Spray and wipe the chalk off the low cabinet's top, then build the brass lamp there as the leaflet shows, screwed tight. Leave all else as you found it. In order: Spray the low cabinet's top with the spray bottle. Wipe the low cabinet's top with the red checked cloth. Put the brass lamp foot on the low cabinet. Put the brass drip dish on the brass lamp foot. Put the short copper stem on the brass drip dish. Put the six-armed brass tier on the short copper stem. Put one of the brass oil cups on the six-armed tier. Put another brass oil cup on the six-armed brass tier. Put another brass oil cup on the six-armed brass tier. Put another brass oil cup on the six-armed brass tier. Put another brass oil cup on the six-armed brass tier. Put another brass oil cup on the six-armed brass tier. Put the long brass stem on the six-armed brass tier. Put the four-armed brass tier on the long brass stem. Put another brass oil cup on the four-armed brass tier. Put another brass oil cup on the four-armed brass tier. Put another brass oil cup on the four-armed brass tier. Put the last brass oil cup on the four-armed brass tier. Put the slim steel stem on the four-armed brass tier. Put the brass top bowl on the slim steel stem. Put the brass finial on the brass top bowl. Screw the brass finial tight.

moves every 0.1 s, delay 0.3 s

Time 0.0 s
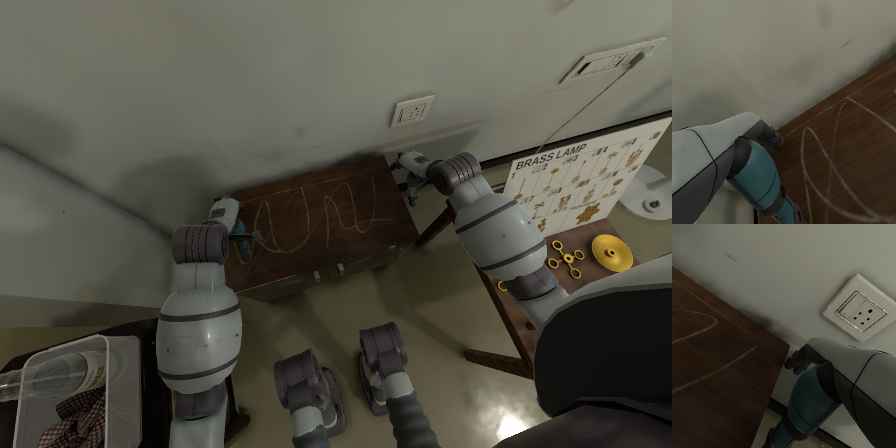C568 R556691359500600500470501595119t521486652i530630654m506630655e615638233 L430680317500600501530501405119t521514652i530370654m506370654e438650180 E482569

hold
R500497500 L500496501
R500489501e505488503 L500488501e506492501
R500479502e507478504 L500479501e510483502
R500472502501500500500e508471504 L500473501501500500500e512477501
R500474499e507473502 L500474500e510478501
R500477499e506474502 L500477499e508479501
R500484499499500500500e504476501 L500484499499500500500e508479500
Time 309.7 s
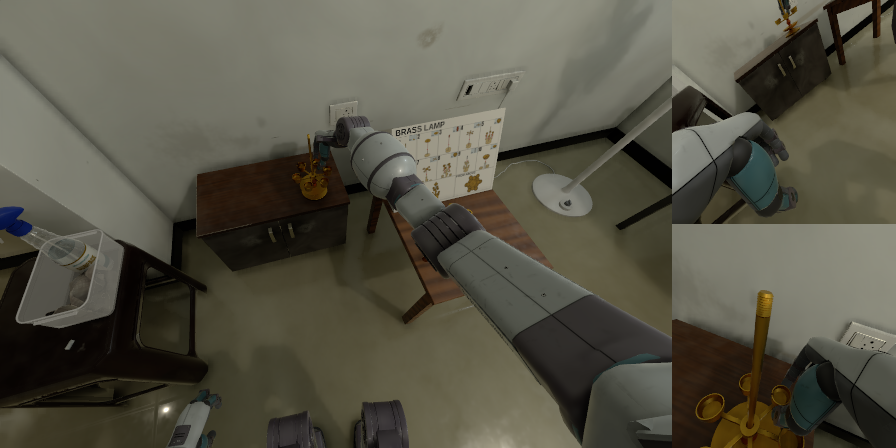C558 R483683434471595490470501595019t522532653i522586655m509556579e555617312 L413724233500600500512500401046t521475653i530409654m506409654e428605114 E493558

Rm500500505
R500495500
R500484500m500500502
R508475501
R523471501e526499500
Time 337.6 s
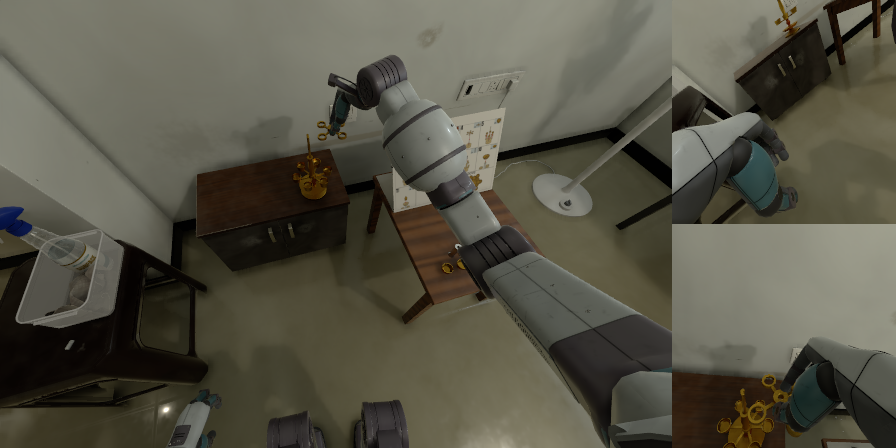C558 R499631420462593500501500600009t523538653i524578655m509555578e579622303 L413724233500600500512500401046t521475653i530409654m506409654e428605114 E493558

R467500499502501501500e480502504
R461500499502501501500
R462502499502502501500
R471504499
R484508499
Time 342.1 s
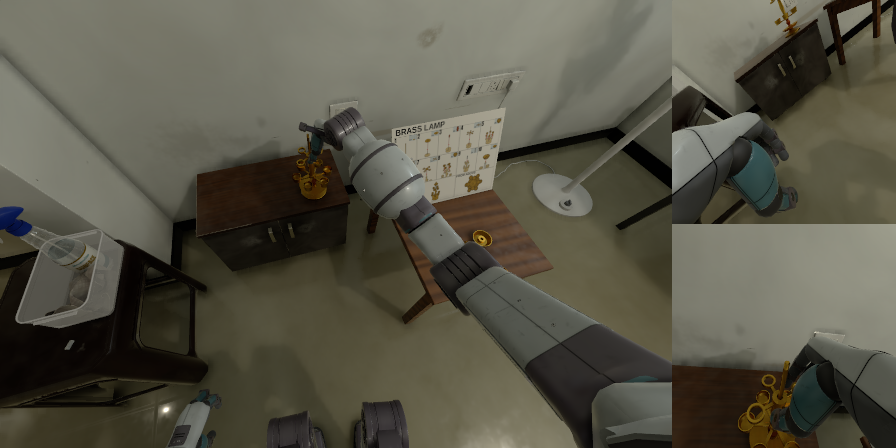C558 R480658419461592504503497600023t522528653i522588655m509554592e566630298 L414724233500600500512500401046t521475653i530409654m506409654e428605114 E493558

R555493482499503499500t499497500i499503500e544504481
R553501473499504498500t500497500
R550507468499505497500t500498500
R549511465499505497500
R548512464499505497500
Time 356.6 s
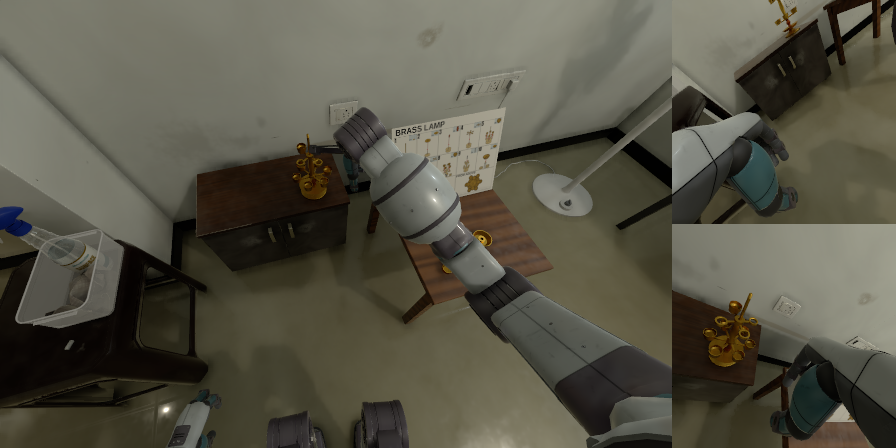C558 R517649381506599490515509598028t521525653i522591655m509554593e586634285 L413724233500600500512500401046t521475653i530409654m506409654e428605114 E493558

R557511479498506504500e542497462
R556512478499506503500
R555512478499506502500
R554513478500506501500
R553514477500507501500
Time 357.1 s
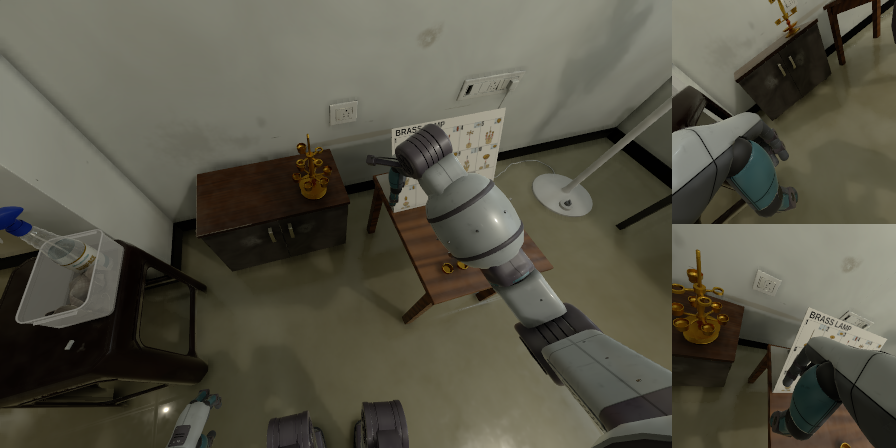C558 R545654371497599486522514596028t521525653i522591655m509554593e607635266 L413724233500600500512500401046t521475653i530409654m506409654e428605114 E493558

R553515476501507500500
R552516475501508500500
R552517474502508499500e526488454
R551518473502509498500e523488453
R551518473503509497500e518488453
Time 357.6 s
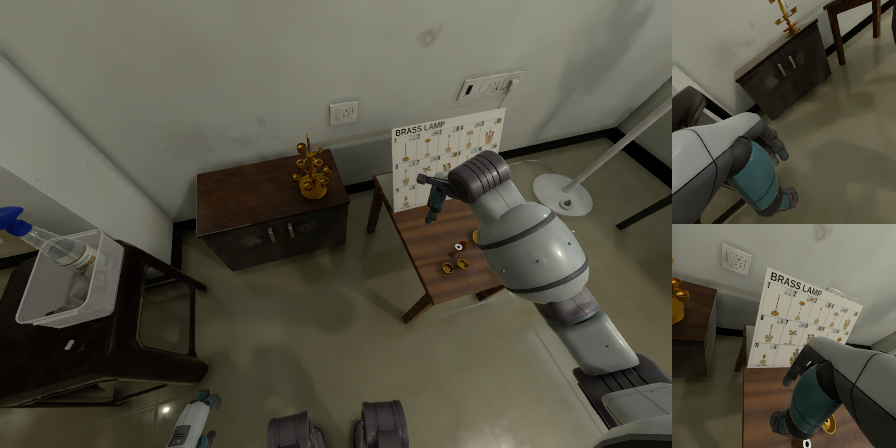C558 R572660359493599487533515593028t521525653i522591655m509554593e623632245 L413724233500600500512500401046t521475653i530409654m506409654e428605114 E493558

R549519473503510497500e513490453
R549520473503510497500
R549520472503510496500
R549520472503510496500
R549520472503510496500
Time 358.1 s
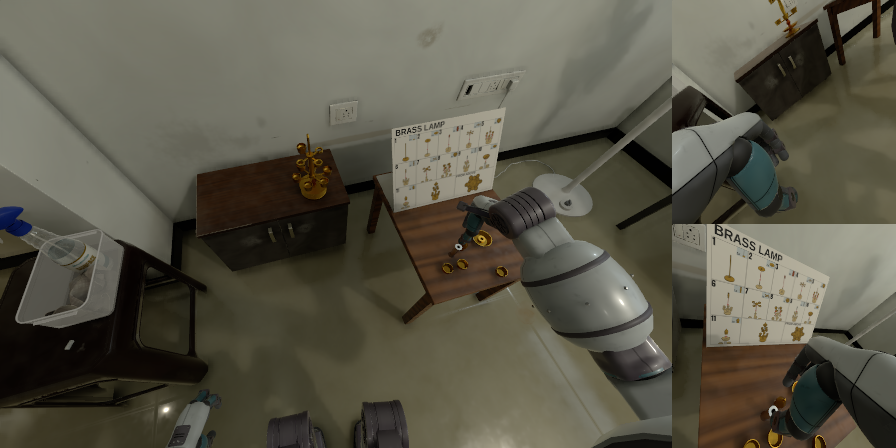C558 R598669346493599492547510588028t521525653i522591655m509554593e633627221 L413724233500600500512500401046t521475653i530409654m506409654e428605114 E493558

R549521473503509497500
R548522474502507497500
R541522479502505498500e500491473
R531518485501503498500
R519512492
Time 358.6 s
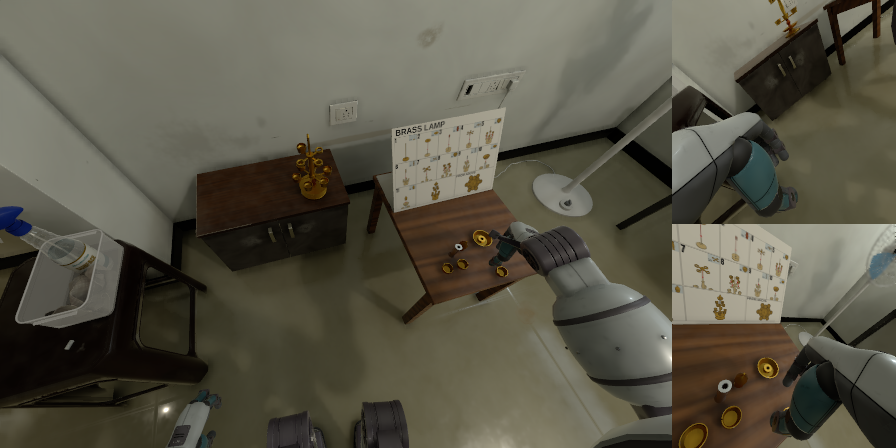C558 R622679332498600498561503579028t521525653i522591655m509554593e634623199 L413724233500600500512500401046t521475653i530409654m506409654e428605114 E493558

R509506496
hold
hold
hold
R497507502
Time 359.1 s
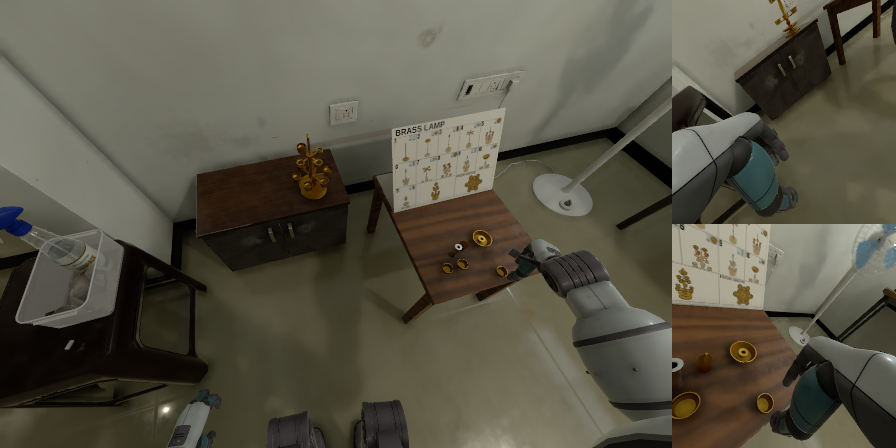C558 R636686325500600500565500576028t521525653i522591655m509554593e634620190 L413724233500600500512500401046t521475653i530409654m506409654e428605114 E493558

R496515504
R495522505
R495523504
R496521502
R499515501
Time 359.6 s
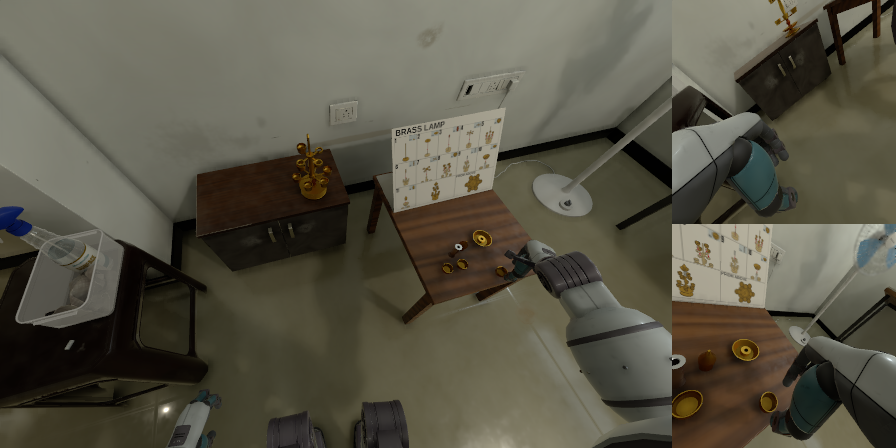C558 R635690326500600500565500576028t521525653i522591655m509554593e633621191 L414724233500600500512500401046t521475653i530409654m506409654e428605114 E493558

R500508500
hold
hold
Rt500502500i500498500
Rt500505500i500495500
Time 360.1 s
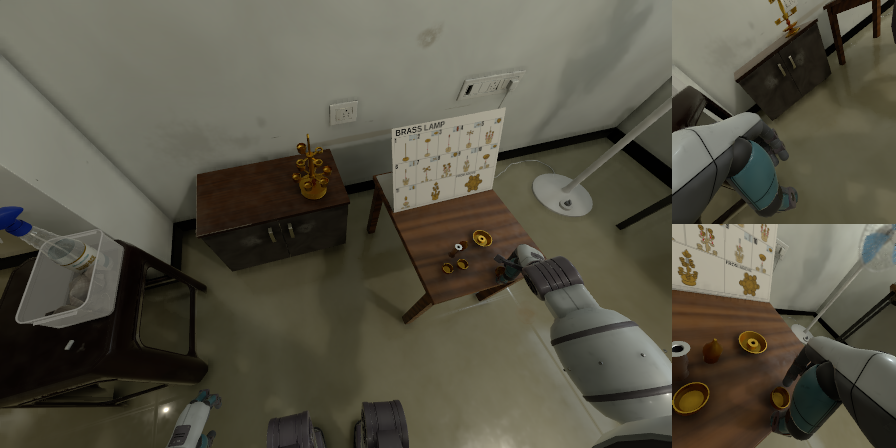C558 R634698327500600500565500576028t521525653i522591655m509554593e630625193 L413724233500600500512500401046t521475653i530409654m506409654e428605114 E493558

Rt500508500i501492500
Rt500510500i501490500
Rt500502500i500498500
Rt501505499i501495499m500500498
Rt501508498i501492498m500499496
Ri501491498
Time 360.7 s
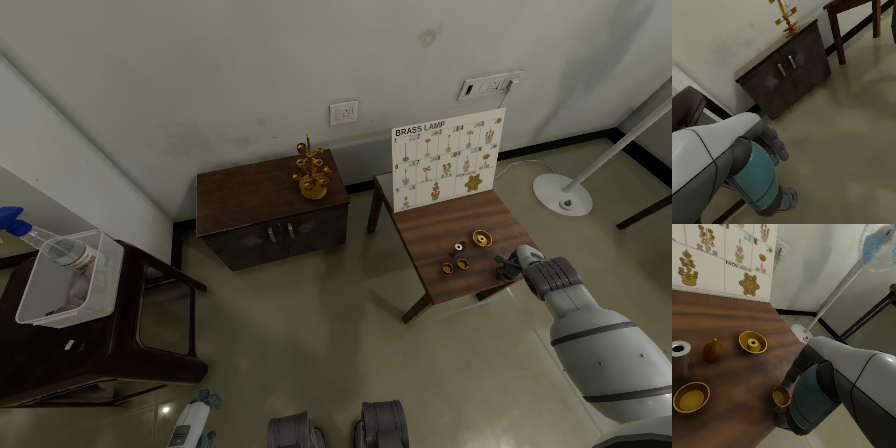C558 R634698327500600500565500576016t521533653i523583655m509554593e629625193 L413724233500600500512500401046t521475653i530409654m506409654e428605114 E493558

Rt500509498i501491498m500500496
Ri501491498m500500496
Rt501510498m500500496
Ri501490498m500500496
Rm500500496
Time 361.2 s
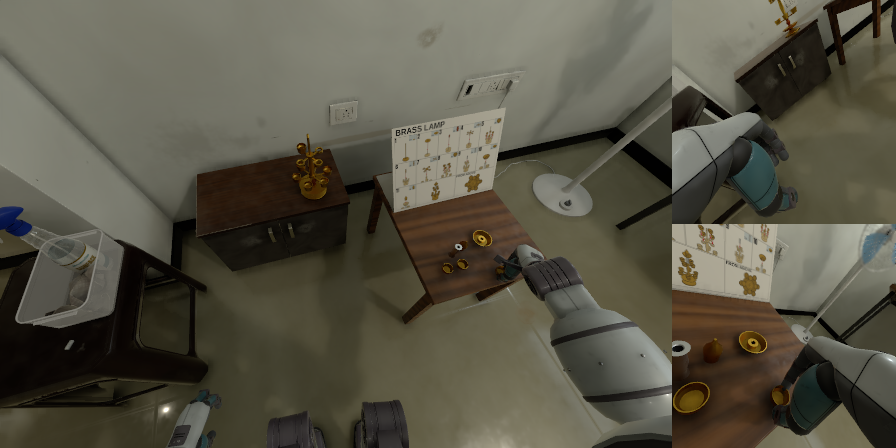C558 R634698327500600500565500576013t521534653i523581654m509554588e629625193 L413724233500600500512500401046t521475653i530409654m506409654e428605114 E493558

Rm500500496
R500494500t501510498m500500496
R500485500
R495473503m500501498e510491502
R486464507500498500500
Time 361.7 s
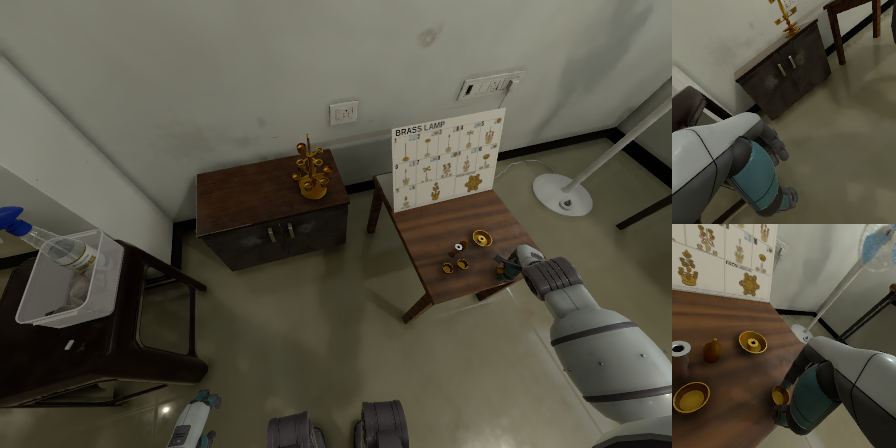C558 R634698327500600500565500576013t521534653i523581655m509554582e629625193 L413724233500600500512500401046t521475653i530409654m506409654e428605114 E493558

R474462514500497500500
R461469519500495501500
R452476523499494501500
R450479525499493500500
R450480525500494500500e495512536
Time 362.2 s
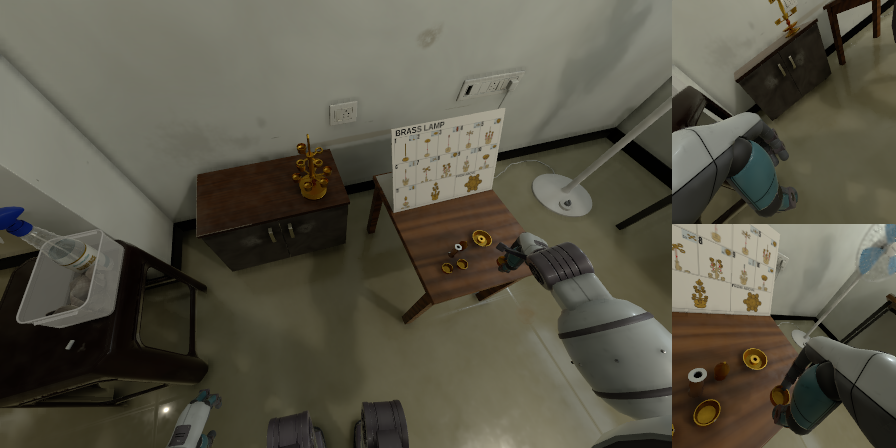C558 R627683331500600500563500578014t521534653i523581655m509555579e633623195 L413724233500600500512500401046t521475653i530409654m506409654e428606114 E493558

R450480525500494500500
R450480525500494500500
R449480526500493501500
R450482526500493501500
R450481526500493501500
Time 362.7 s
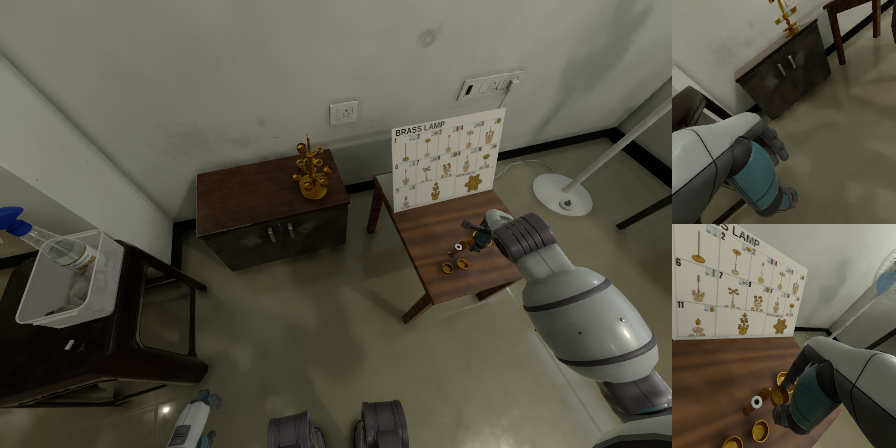C558 R602673343500600500554500584014t521534653i523581655m509555579e630628211 L413724233500600500512500401046t521475653i530409654m506409654e428605114 E493558

R450482527500494500500e480512544
R450482528500494500500e478510545
R450483528500494501500e475509545
R451483528500494501500
R450484529500493501500
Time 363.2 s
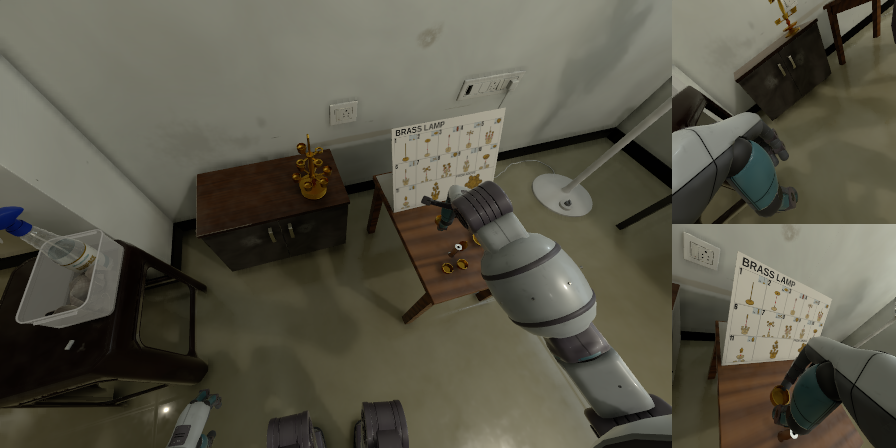C558 R577664356500600500544500590014t521534653i523581655m509555579e622636232 L413724233500600500512500401046t521475653i530409654m506409654e428605114 E493558

R451484530501493500500
R451486531500494500500
R451486531500494500500
R451486531500494501500e467498542
R452486531501493501500e468495540
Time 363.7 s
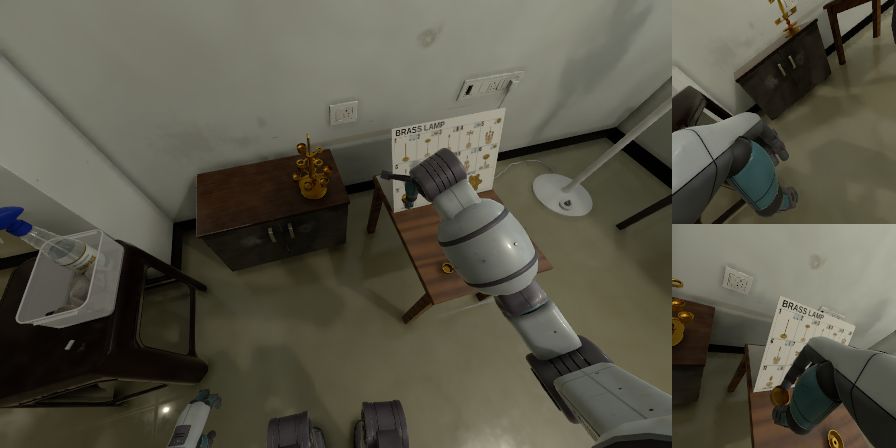C558 R553656371500600500534500594014t521534653i523581655m509555579e608639255 L413724233500600500512500401046t521475653i530409654m506409654e428605114 E493558

R452487532501494501500e467494539
R451487533501494500500
R451488533501494500500
R452487532501493501500
R452489531500494501500
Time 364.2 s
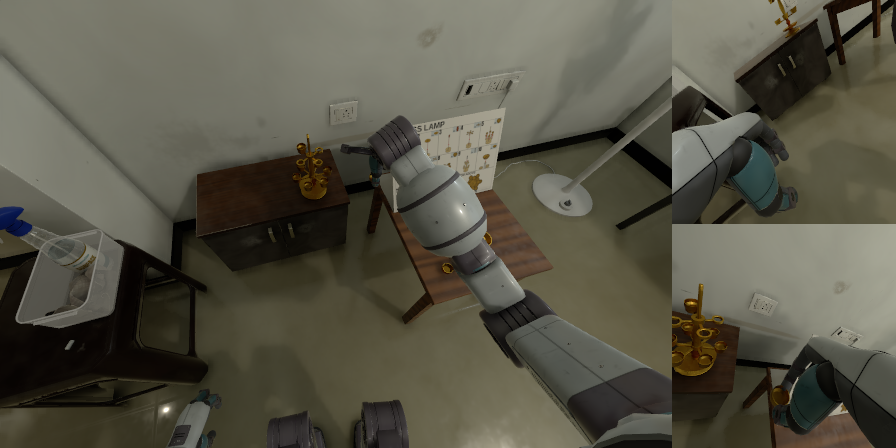C558 R528649387500600499524501597014t521534653i523581655m509555579e590638276 L413724233500600500512500401046t521475653i530409654m506409654e428605114 E493558

R451490531500495501500
R449494530501495500500e465482531
R449498528501496500500e476476533
R455502523e484476530
R465504516501499501500e490479524
